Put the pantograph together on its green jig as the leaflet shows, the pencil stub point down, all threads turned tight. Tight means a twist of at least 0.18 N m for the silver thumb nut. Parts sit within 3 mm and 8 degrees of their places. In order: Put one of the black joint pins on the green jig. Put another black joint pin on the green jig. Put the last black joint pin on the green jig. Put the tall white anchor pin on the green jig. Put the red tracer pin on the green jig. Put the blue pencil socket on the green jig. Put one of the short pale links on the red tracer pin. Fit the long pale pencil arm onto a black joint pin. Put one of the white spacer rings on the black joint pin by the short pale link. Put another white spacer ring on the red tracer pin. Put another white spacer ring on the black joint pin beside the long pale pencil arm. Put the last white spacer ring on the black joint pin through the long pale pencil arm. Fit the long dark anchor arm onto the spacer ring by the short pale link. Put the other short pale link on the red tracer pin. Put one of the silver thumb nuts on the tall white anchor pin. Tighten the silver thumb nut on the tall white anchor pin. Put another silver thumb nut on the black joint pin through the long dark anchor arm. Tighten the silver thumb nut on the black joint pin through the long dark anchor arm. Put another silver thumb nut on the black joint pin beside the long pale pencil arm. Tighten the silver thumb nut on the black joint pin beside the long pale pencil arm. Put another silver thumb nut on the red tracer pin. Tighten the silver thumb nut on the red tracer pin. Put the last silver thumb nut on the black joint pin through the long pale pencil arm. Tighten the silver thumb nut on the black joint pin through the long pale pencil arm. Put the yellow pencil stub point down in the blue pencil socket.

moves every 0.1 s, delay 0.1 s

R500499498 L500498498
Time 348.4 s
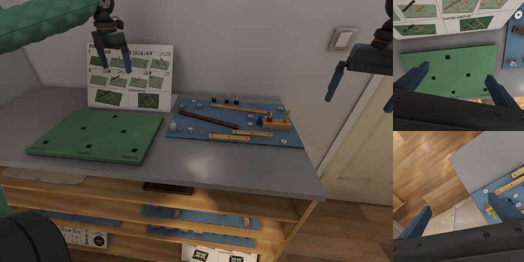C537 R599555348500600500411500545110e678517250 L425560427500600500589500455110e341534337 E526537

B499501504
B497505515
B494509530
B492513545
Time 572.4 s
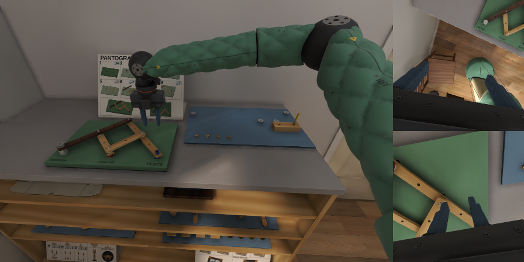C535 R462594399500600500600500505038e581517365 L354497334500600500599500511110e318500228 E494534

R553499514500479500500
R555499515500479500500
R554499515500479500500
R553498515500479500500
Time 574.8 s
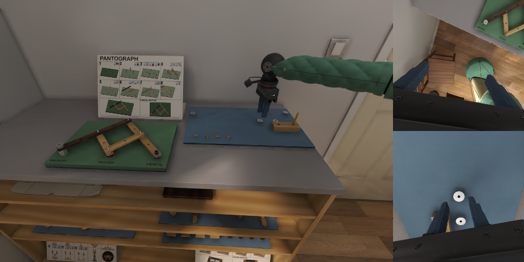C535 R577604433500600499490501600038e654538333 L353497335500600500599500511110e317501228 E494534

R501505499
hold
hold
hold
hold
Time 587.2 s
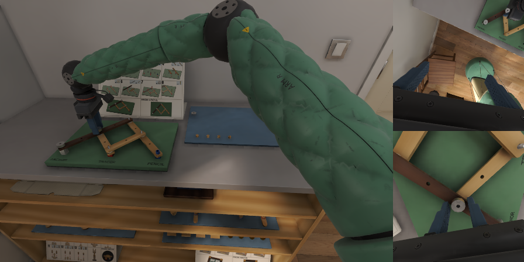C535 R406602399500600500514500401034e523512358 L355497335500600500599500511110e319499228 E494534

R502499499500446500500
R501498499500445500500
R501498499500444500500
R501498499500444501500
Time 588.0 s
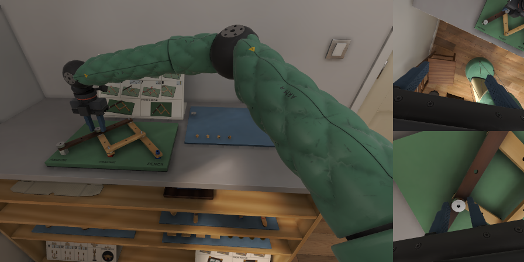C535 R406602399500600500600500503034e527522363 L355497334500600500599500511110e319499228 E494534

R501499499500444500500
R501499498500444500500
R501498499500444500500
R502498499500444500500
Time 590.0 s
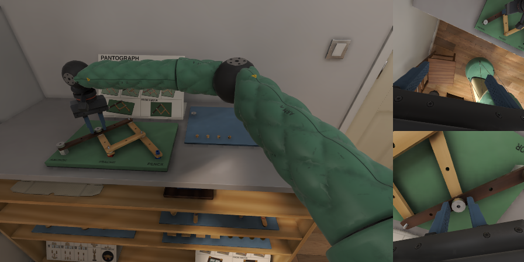C535 R406602399500600500417500445034e529540367 L355497334500600500599500511110e319499228 E494534

R501499499500501500466
R501499499500503500500
R501498499500507500500
R501498499500525500500
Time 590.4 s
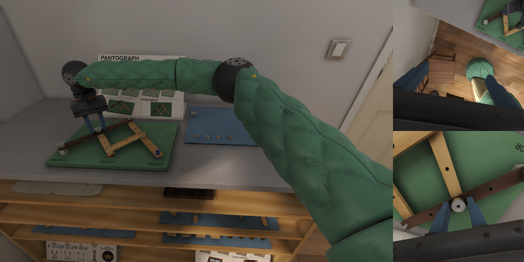C535 R406602399500600500415500447025e529540367 L355497334500600500599500511110e319499228 E494534

R501498499500544500500
R501498499501554500500
R501498499501555501500
R502498499501556501500e492497498
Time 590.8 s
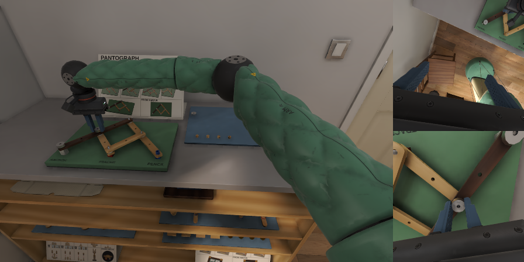C535 R406602399501600500400501506023e529539366 L355497334500600500599500511110e319499228 E494534

R502498499500555501500
R501498499500556500500
R501498499500555500500
R501498499500556500500e490495496
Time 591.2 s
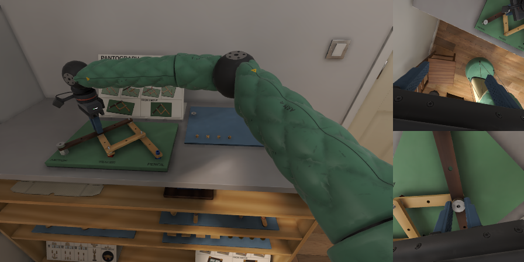C535 R406602399500600500434500575023e529536366 L355498334500600500599500511110e319500228 E494534

R502498499500556500500
R502498499501555500500
R501498499501556500500
R501498499500556500500
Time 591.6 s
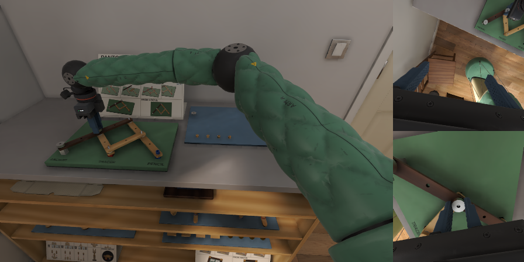C535 R406602399500600500508500600023e529531365 L355497334500600500599500511110e319499228 E494534

R501498499500556500500
R501498499500556500500
R501498499500556500500
R502498499500555500500e489492495
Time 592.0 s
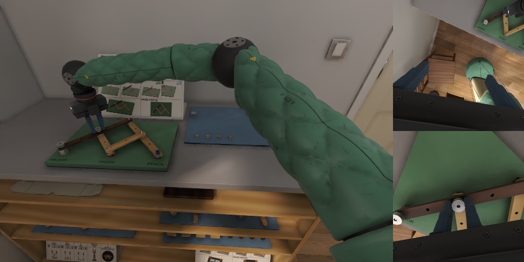C535 R406602399500600500577500563023e528528364 L355497334500600500599500511110e319499228 E494534

R501498499500556500500
R501498499500555500500
R501498499500556500500
R501498499500556500500
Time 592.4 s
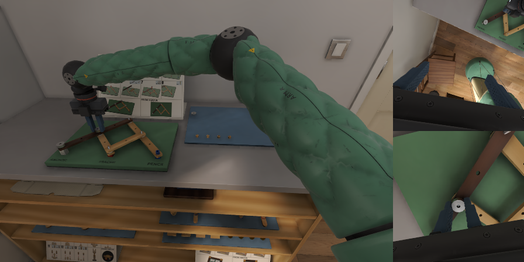C535 R406602399500600500599500488023e526522363 L355497334500600500599500511110e319499228 E494534

R501498499500555500500
R501498499500555500500
R501498499500556500500
R501498499500555500500
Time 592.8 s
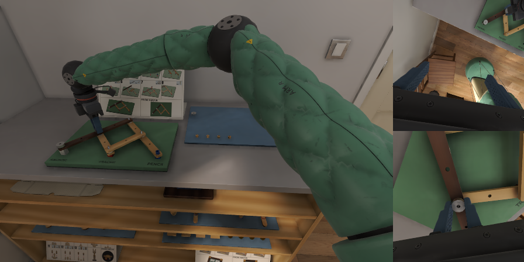C535 R406602399500600500552500415023e524516360 L355497334500600500599500511110e319499228 E494534

R501498499501552500500
R501498499501534500500
hold
hold
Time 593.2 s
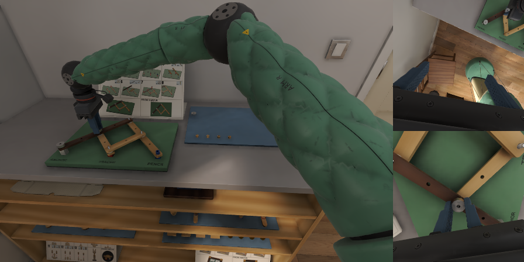C535 R406602399500600501506501400023e522512358 L355497335500600500599500511110e319499228 E494534

hold
R501498499500498501511
R501498499500493500500
R501498499500475500500
R501498499500457500500
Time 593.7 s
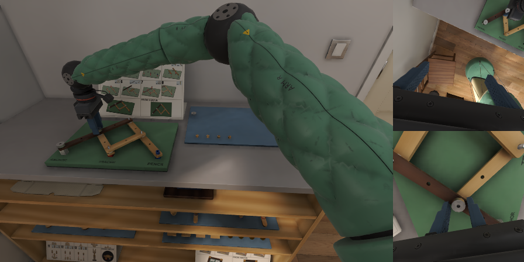C535 R406602399501600500514500401034e523513359 L355497335500600500599500511110e319499228 E494534

R502499499500447500500
R502499499500445500500
R501499499500444500500e497521505
R501498499499444500500
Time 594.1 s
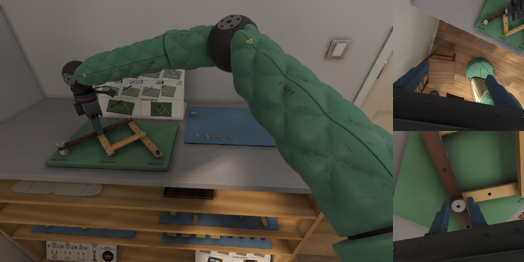C535 R406602399500600500571500429034e525518361 L355497335500600500599500511110e319499228 E494534

R501498499500444500500
R501498499500445500500
R501499498500444500500
R501499499500444500500
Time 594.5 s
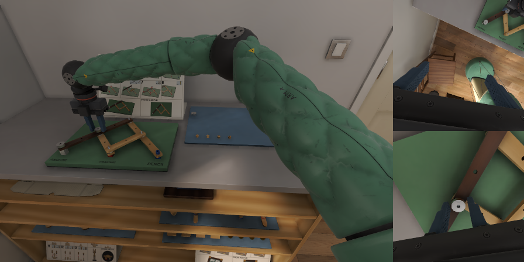C535 R406602399500600500599500511034e527525363 L355497334500600500599500511110e319499228 E494534

R501499499500443500500
R501499499500443500500e493515501
R501498499500445500500
R502498499500445500500
